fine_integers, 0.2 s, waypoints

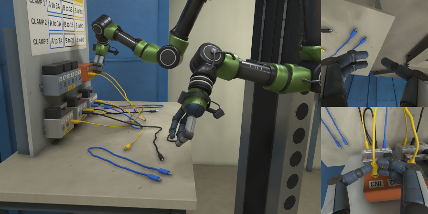R 444 -593 222, 18 -4 -98, 45 89 5, 8, tips 0 -13 130, 12 12 131, -12 12 131. L 430 188 133, 37 -13 -92, 34 94 0, 26, tips 0 22 129, 12 -21 131, -12 -21 130. Base. Camera 764 797 405, -41 -88 -25, -91 43 1
44427,-59275,22195,6963,28687,63,797,0,-1283,12966,1152,1219,13124,-1151,1230,13123,42971,18798,13280,4753,27028,-947,2607,0,2227,12937,1151,-2070,13068,-1152,-2111,13023,0,0,0

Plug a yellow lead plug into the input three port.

44537,-59332,22207,6963,28687,59,408,0,-908,12762,1151,916,12972,-1151,927,12972,42982,18852,13258,4797,27024,-947,2612,0,2233,12931,1151,-2081,13060,-1151,-2121,13015,2,-22,0
